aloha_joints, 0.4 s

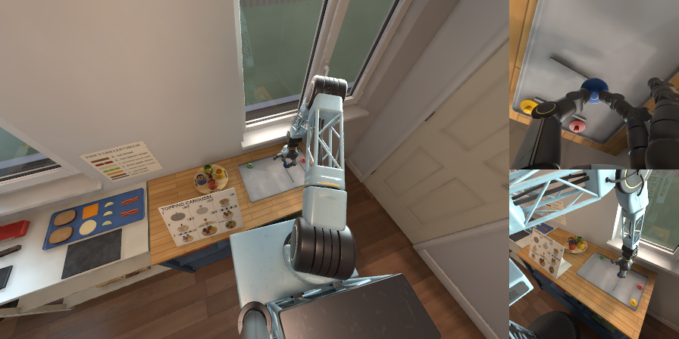R joints 24 71 5 89 -14 21 -43, 709 -236 100, 0 -1 -100, 83 56 0, 13, tips 0 -19 176, 30 99 174, 0 18 178, -30 98 174. Torso joints 827. Base. Camera 10 187 1167, 54 -13 -83, -24 -97 0
[0.412, 1.234, 0.089, 1.549, -0.249, 0.363, -0.743, 0.08, 0.000, -0.019, 0.176, 0.030, 0.099, 0.174, 0.000, 0.018, 0.178, -0.030, 0.098, 0.174, 0.827, 0.000, 0.000, 0.000]

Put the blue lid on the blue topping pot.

[0.261, 1.170, 0.075, 1.646, -0.212, 0.330, -0.631, 0.00, 0.000, -0.013, 0.174, 0.030, 0.097, 0.175, 0.000, 0.009, 0.175, -0.030, 0.097, 0.175, 0.827, 0.000, 0.000, 0.000]
